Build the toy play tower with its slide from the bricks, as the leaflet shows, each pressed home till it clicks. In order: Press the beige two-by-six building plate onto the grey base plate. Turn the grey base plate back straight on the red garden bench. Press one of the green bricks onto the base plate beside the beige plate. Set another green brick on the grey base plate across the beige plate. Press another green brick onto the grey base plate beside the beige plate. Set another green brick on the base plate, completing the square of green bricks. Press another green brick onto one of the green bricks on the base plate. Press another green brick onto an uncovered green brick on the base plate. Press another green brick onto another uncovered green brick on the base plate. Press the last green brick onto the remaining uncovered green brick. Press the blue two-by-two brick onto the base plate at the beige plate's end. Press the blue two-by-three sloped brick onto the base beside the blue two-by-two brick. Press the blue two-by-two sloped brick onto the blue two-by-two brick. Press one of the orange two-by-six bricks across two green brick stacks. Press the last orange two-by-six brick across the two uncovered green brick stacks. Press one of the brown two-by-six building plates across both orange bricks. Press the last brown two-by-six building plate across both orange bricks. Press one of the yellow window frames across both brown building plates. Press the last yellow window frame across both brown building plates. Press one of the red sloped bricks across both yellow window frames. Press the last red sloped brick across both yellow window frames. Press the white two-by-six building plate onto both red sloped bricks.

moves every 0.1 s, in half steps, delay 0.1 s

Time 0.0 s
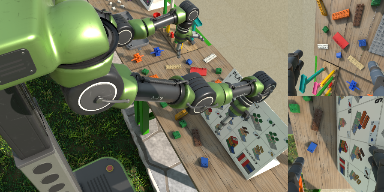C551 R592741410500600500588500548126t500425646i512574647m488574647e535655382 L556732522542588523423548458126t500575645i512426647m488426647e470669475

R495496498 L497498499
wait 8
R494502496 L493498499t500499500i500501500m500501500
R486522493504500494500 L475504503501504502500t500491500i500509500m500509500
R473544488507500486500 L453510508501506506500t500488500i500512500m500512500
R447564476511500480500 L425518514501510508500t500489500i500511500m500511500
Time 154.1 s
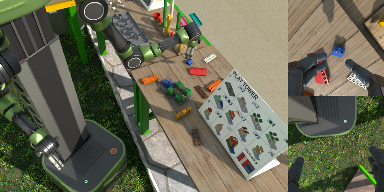C551 R376821405500600500581500441126t500425646i512574647m488574647e331723441 L567773552499600499539501592037t500528646i512474646m488474647e481735507

hold
hold
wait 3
L497496499
hold
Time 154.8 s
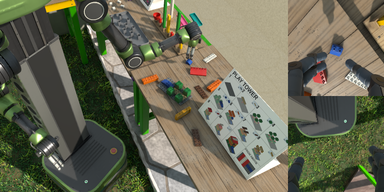C551 R376821405500600500581500441126t500425646i512574647m488574647e331723441 L567773553500600500538500592037t500528646i512474646m488473647e481735507

hold
hold
L497528499t500504500i500495500m500496500
L495558498
L495570498m500496500
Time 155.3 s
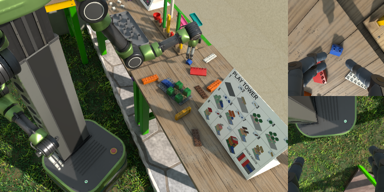C551 R376821405500600500581500441126t500425646i512574647m488574647e331723441 L567776553500600500538500592041t500530646i512472646m488472647e480735507

L497560499
L500540500
L497522499
L497508499
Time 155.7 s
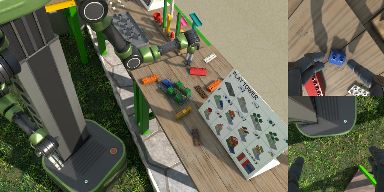C551 R376821405500600500581500441126t500425646i512574647m488574647e331723441 L567786553500600499538500592046t500532646i512469646m488469647e479735507

hold
hold
hold
Lt500491500i500508500m500508500
Lt500497500i500502500m500502500
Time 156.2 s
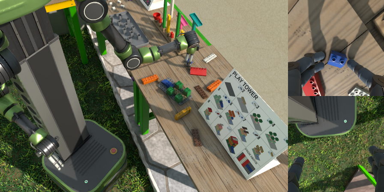C551 R376821405500600500581500441126t500425646i512574647m488574647e331723441 L567787552500600500538500592043t500530646i512470646m488470647e479736507

Lt500487496i500510498m500510498
Lt500495500i500505500m500505500
hold
Lt500504502i500498501m500503501
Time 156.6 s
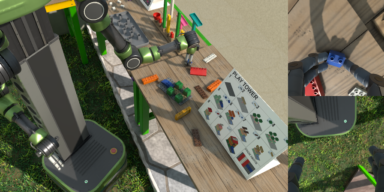C551 R376821405500600500581500441126t500425646i512574647m488574647e331723441 L567787552500600500538500592029t500522645i512477646m488477646e479736506

Lt500491497i500506498m500506498
Lt500478491i500517494m500517494
Lt500479492i500516495m500515495
Lt500486495i500513497m500513496
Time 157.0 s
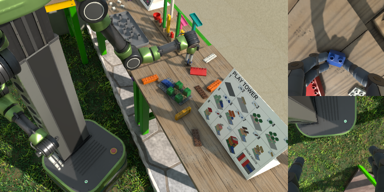C551 R376821405500600500581500441126t500425646i512574647m488574647e331723441 L567787552500600500538500592024t500519644i512478646m488479646e479736507

Lt500488496
Lt500489496i500512496m500512496
Lt500490497i500512497
Li500511497m500511497
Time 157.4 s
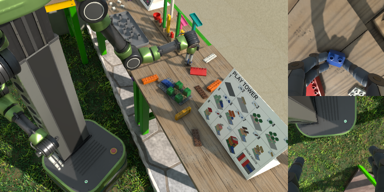C551 R376821405500600500581500441126t500425646i512574647m488574647e331723441 L567787552500600500538500592024t500520644i512478646m488479646e479736507

R500498500 L499496498t500491497i500510497m500510497
R500492500e500492500 L499490498e500492500
R497480499e500480500 L500480500t500491497m500509497e500482500
R497470499e501468502 L498468501i500509497e500468500
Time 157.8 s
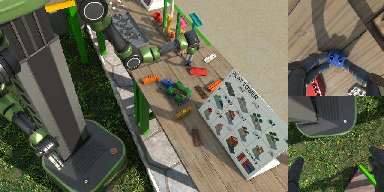C551 R376819405500600500581500441126t500425646i512574647m488574647e330721441 L567785552500600500538500592025t500520644i512478646m488479646e479734506

R497460499e500458500 L498456501t500492497e500458500
R499450498e500452500 L497446499t500492498e500452500
R499440498e496446502 L497438499m500508497e500450500
R497440499e496446502 L497438499e500450500
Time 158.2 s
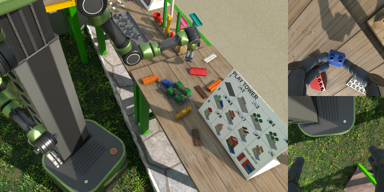C551 R376810405500600500581500441126t500425646i512574647m488574647e330713441 L567776553500600500538500592025t500520645i512478646m488479646e479726507

R498446501e498448501 L499444498e502450499
R498450501e500450500 L499448498e502450499
R499452498e500450500 L499450498e500450500
R499450498e500450500 L497448499e500450500
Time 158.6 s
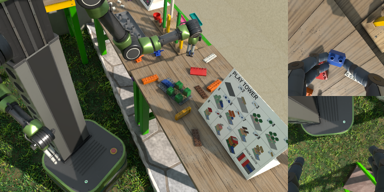C551 R376800405500600500581500441126t500425646i512574647m488574647e330704441 L567767552500600500538500592025t500521645i512478646m488479646e479717507

R499450498e500450500 L497446499e500450500
R497450499e500450500 L497448499e500450500
R497450499e500450500 L497448499e500450500
R497452499e500450500 L497452499e500450500
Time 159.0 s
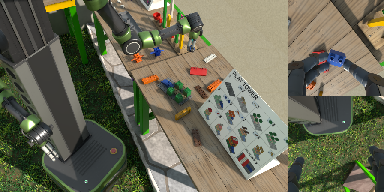C551 R376791405500600500581500441126t500425646i512574647m488574647e330695441 L567757552500600500538500592025t500521645i512478646m488479646e479708507

R499452498e500450500 L497450499e500450500
R499450498e500450500 L497448499e500450500
R500450500e500450500 L499446498e502450499
R498450501e499450498 L499446498e502450499
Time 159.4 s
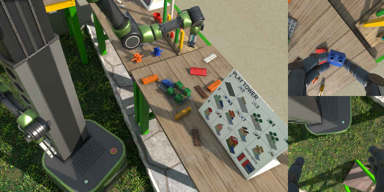C551 R376782405500600500581500441126t500425646i512574647m488574647e330685441 L567748552500600500538500592025t500521645i512478646m488479646e479699507

R497452499e500450500 L499448498e502450499
R497452499e500450500 L497450499e500450500
R499450498e500450500 L497448499e500450500
R499450498e500450500 L497450499e500450500
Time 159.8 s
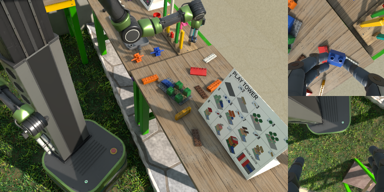C551 R376773405500600500581500441126t500425646i512574647m488574647e330676441 L567739552500600500538500592025t500521645i512478646m488479646e479690507

R497450499e500450500 L497448499e500450500
R497452499e500450500 L497450499e500450500
R497456499e501452497 L497452499e500450500
R497464499e503454497 L497462499e500450500
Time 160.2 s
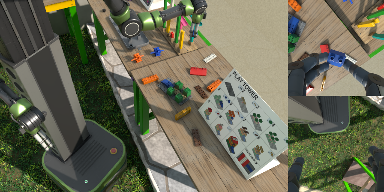C551 R376764405500600500581500441126t500425646i512574647m488574647e330667441 L567730552500600500538500592025t500521645i512478646m488479646e479681507

R497474499e503466497 L497472499e500462500
hold
R499494498
hold
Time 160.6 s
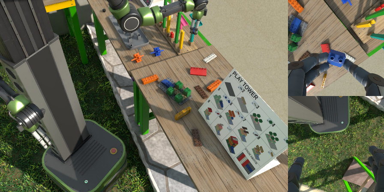C551 R376761405500600500581500441126t500425646i512574647m488574647e331663441 L567727552500600500538500592025t500521645i512478646m488479646e479676506

hold
hold
L493504490502486499500
L486512480502470499500
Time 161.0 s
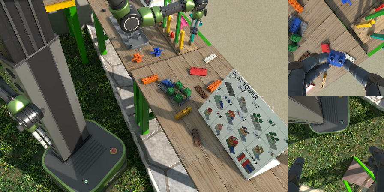C551 R376761405500600500581500441126t500425646i512574647m488574647e331663441 L566728552500600500536500593025t500521645i512478646m488479646e479676506

L478524466502450499500
L472530458502436499500
L468538449502424499500
L466542445502414499500
